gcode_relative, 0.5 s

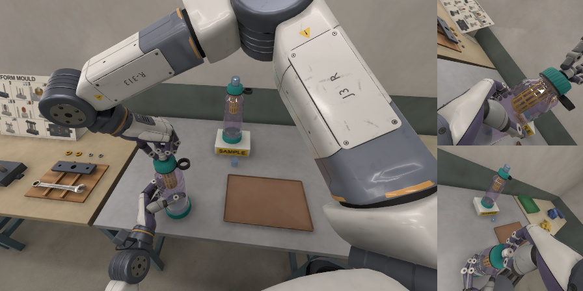R 484 -40 287, 0 -1 -100, 9 -100 1, 15, tips 15 31 124, 24 61 125, 6 61 125, -10 42 56, -22 42 51. L 486 -39 136, 34 -94 3, -94 -34 -2, 78, tips 16 3 126, 21 -90 127, 4 -89 125, -12 -89 122, -27 -89 109. Base. Head -25 44. Camera 124 -35 632, 65 -30 -69, -42 -91 0

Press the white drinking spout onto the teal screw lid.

T1 G91 G1 X0.6 Y0.4 Z-3.5 A0.0 B0.0 C0.0 S0.0
T1 M100 (ring) 0.4 1.2 -1.2
T2 G91 G1 X0.0 Y0.0 Z0.0 A0.0 B0.0 C0.0 S62.2
